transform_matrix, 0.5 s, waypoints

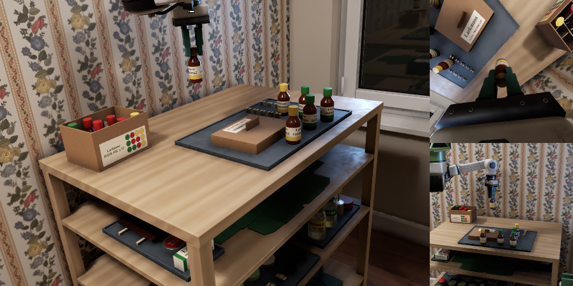R 846 -137 235, 0 0 -100, 58 81 0, 23. Base. Camera 50 644 412, 64 -67 -38, -74 -66 -8
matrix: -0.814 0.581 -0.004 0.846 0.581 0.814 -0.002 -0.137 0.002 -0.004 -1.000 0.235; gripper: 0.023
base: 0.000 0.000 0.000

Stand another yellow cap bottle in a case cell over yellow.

matrix: -0.772 0.635 0.003 0.946 0.635 0.772 0.001 0.024 -0.002 0.003 -1.000 0.235; gripper: 0.000
